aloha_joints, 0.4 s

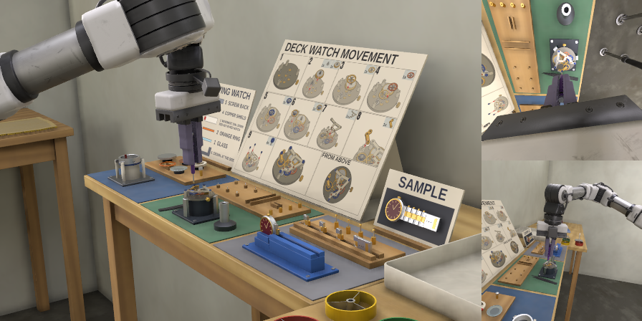R joints 29 110 -93 111 -72 81 140, 651 211 943, 1 0 -100, -87 -50 -1, 8. Torso joints 610. Base. Camera 369 -1132 1281, 26 93 -25, 96 -28 -5
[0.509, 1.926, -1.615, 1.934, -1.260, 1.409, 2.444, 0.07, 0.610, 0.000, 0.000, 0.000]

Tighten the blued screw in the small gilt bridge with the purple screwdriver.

[0.510, 1.827, -1.548, 1.934, -1.330, 1.502, 1.504, 0.00, 0.610, 0.000, 0.000, 0.000]
